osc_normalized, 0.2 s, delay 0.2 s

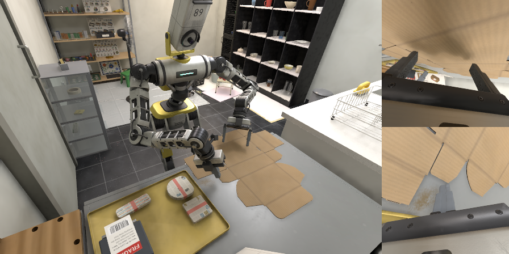R 537 -72 843, 19 38 -91, 66 64 40, 0. L 396 135 837, 53 -48 -70, 67 75 0, 110. Base. Camera 949 -432 1451, -72 40 -57, 47 88 2

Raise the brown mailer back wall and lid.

[0.060, 0.021, -0.012, 0.255, 0.177, -0.260, 1.00, 0.001, -0.002, 0.000, 0.000, 0.000, 0.000, -1.00, 0.000, 0.000, 0.000]
